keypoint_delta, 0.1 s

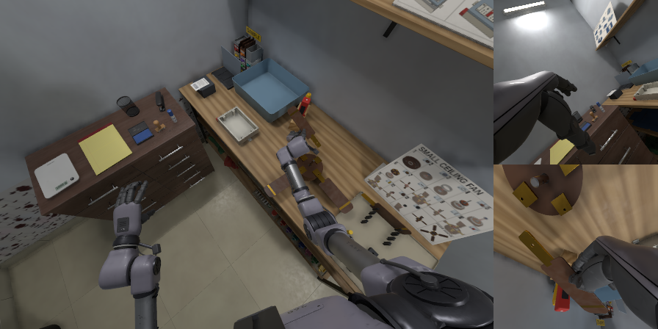R 295 717 507, 51 11 85, -31 95 6, 0, tips 15 41 124, 21 53 125, 5 52 125, -12 43 56, -28 40 51. L -355 587 128, -10 71 70, 10 71 -70, 96, tips 15 12 123, 26 -105 124, 5 -106 125, -16 -106 122, -40 -102 103. Base. Head -18 66. Camera 915, 0 91 41, 100 0 0

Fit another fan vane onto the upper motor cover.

R499500501501499499501499499t507534481i498477488m500482490r500500500l500499500 L500500500499499501499499501t500500500i500500500m500500500 B535545470 E501500
